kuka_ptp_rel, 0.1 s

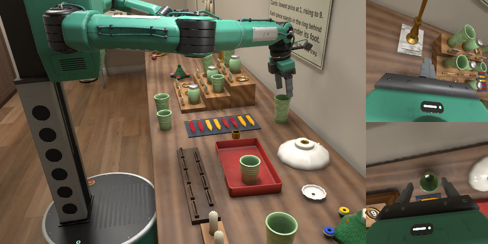R joints 88 29 -98 64 86 -73 37, 782 -236 887, 18 1 -98, -1 -100 -1, 77. L joints 96 83 -109 125 -123 39 -121, 560 357 944, 66 -26 -70, -9 -96 27, 0. Torso joints 604. Base. Camera 295 -1222 1313, 10 89 -46, 99 -14 -6

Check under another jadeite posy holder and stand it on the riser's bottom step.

R: PTP_REL {A1 -0.35, A2 0.13, A3 -0.06, A4 0.05, A5 -0.18, A6 0.34, A7 -0.02}
L: GRIP(1.0)
